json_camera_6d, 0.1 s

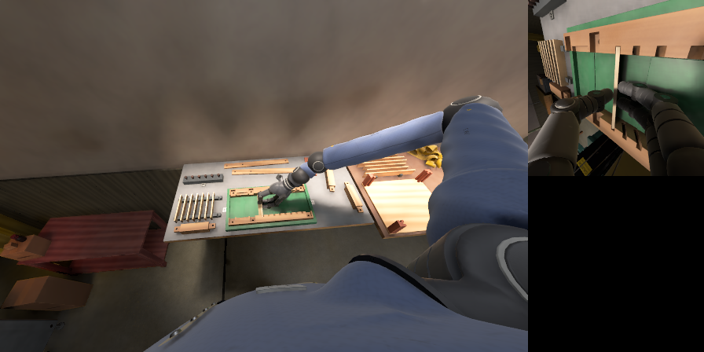R -5 138 912, -63 53 56, 77 35 54, 6, tips 0 -16 176, 15 13 178, -15 13 178. Base. Head -15 50. Camera 838, 0 -63 -77
{"arm": {"position": [-0.005, 0.138, 0.912], "rotation": [-0.090, -0.770, 0.632, 0.769, 0.350, 0.536], "gripper": 0.006, "thumb": [0.000, -0.016, 0.176], "index": [0.015, 0.013, 0.178], "middle": [-0.015, 0.013, 0.178]}, "base": [0.000, 0.000, 0.000], "head": [-0.264, 0.881]}

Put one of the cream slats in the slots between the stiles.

{"arm": {"position": [0.004, 0.129, 0.903], "rotation": [-0.090, -0.770, 0.632, 0.769, 0.350, 0.536], "gripper": 0.009, "thumb": [0.000, -0.016, 0.176], "index": [0.015, 0.015, 0.178], "middle": [-0.015, 0.015, 0.178]}, "base": [0.000, 0.000, 0.000], "head": [-0.263, 0.881]}
